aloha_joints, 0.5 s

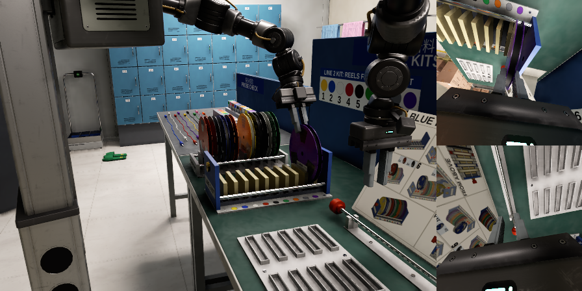R joints 84 48 -119 93 -56 -6 58, 489 -396 142, 0 0 -100, -97 24 0, 22. L joints 78 -3 -108 53 -46 22 48, 571 -77 177, -12 -49 -87, 97 -24 0, 14. Torso joints 924. Base. Camera -99 -819 413, 45 85 -28, 88 -47 -3
[1.358, -0.044, -1.892, 0.928, -0.810, 0.378, 0.842, 0.13, 1.461, 0.836, -2.077, 1.617, -0.982, -0.102, 1.011, 0.20, 0.924, 0.000, 0.000, 0.000]

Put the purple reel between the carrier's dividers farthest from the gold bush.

[1.339, -0.055, -1.904, 0.893, -0.796, 0.386, 0.826, 0.22, 1.461, 0.836, -2.077, 1.616, -0.982, -0.101, 1.010, 0.20, 0.924, 0.000, 0.000, 0.000]
